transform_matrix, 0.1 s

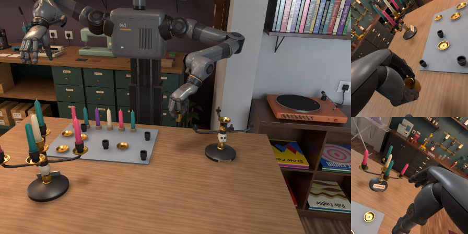R 522 -299 1254, 15 13 -98, 99 -8 14, 96, tips 17 -13 122, 29 106 123, 6 107 125, -18 107 121. L 521 267 1056, 1 -1 -100, -68 73 -1, 24, tips 17 -24 123, 25 -65 125, 6 -64 124, -14 -42 57. Camera 1568 350 1557, -89 -8 -44, -11 99 3
right matrix: 0.056 0.987 0.150 0.522 0.989 -0.076 0.131 -0.299 0.140 0.141 -0.980 1.254; gripper: 0.096; thumb: 0.017 -0.013 0.122; index: 0.029 0.106 0.123; middle: 0.006 0.107 0.125; ring: -0.018 0.107 0.121
left matrix: -0.733 -0.680 0.005 0.521 -0.680 0.733 -0.007 0.267 0.001 -0.009 -1.000 1.056; gripper: 0.024; thumb: 0.017 -0.024 0.123; index: 0.025 -0.065 0.125; middle: 0.006 -0.064 0.124; ring: -0.014 -0.042 0.057

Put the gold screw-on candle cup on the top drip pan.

right matrix: 0.057 0.987 0.151 0.522 0.989 -0.077 0.130 -0.299 0.140 0.142 -0.980 1.254
left matrix: -0.709 -0.705 0.006 0.520 -0.705 0.709 -0.008 0.320 0.001 -0.010 -1.000 1.067; gripper: 0.009; thumb: 0.018 -0.040 0.119; index: 0.024 -0.056 0.122; middle: 0.006 -0.056 0.122; ring: -0.013 -0.042 0.058
